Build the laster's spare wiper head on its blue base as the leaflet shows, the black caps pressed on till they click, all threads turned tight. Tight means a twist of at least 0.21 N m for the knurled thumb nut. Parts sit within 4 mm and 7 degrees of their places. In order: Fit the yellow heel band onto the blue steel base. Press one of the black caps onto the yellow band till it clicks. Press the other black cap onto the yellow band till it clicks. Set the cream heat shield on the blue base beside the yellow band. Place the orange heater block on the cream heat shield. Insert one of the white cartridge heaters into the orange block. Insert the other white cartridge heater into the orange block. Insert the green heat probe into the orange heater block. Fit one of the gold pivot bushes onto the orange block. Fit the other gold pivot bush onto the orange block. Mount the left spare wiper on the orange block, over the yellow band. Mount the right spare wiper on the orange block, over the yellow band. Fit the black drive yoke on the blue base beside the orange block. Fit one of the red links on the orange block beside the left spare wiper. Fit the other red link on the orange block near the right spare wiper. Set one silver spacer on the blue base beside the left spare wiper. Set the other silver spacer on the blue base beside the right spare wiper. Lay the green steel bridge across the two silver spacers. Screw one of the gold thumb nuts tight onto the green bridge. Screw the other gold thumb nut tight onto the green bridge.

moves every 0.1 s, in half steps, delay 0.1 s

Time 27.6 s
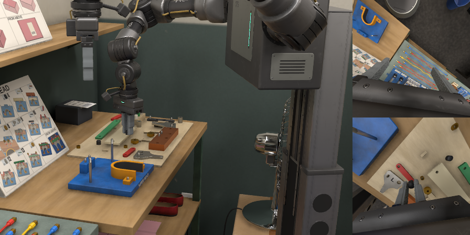C517 R462649698500600500427499568016e473548752 L452566552500600500517500401110e510485530

R513498361498480499500e452510372
R512498358498480499500e459506364
R511498360500480500500
R513498361499482502500
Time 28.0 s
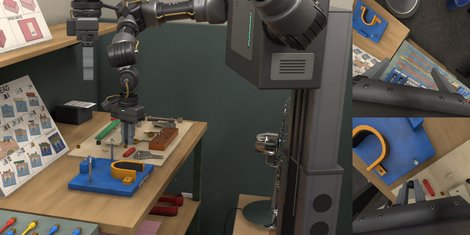C517 R465649670500600500418500558016e463550727 L452566552500600500517500401110e510485530

R514496359499482502500
R514496359500484500500
R513498361500484500500
R511506374499488502500
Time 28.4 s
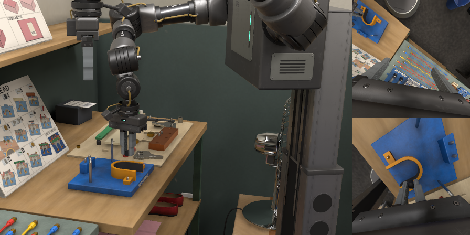C517 R467648643500600500412500547016e460552699 L452566552500600500517500401110e510485530

R509514389499490502500
R506528431499492502500
R503536466
R500528493
